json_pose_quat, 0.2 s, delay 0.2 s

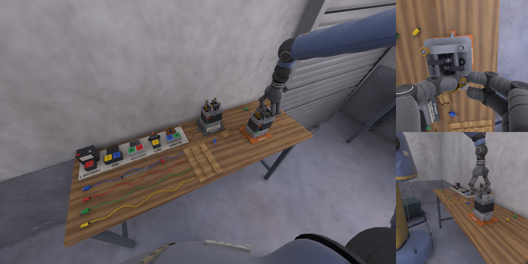R 790 -457 214, -1 -1 -100, -98 -22 1, 17, tips 0 -20 159, 15 19 160, -15 19 160. Base. Head -4 47. Camera 136 -13 795, 67 -4 -74, -6 -100 0
{"arm": {"position": [0.790, -0.457, 0.214], "rotation": [0.005, 0.780, -0.626, 0.000], "gripper": 0.017, "thumb": [0.000, -0.020, 0.159], "index": [0.015, 0.019, 0.160], "middle": [-0.015, 0.019, 0.160]}, "base": [0.000, 0.000, 0.000], "head": [-0.063, 0.829]}

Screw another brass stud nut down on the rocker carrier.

{"arm": {"position": [0.789, -0.454, 0.214], "rotation": [0.005, 0.961, -0.275, 0.000], "middle": [-0.015, 0.019, 0.161]}, "head": [-0.060, 0.828]}
